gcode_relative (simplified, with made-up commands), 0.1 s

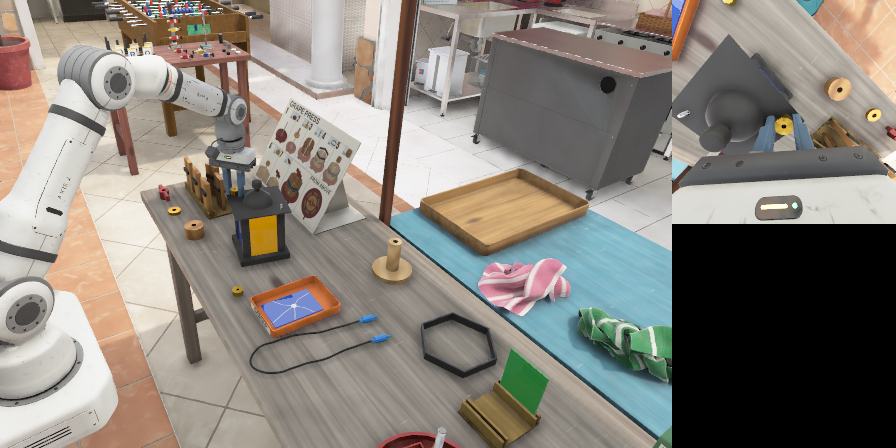R 603 263 170, -1 0 -100, -62 79 0, 24. Camera 122 -787 810, 52 66 -55, 80 -60 4

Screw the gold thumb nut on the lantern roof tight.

G91 G1 X0.0 Y0.0 Z0.0 A-0.2 B-0.1 C-11.2 S0.1
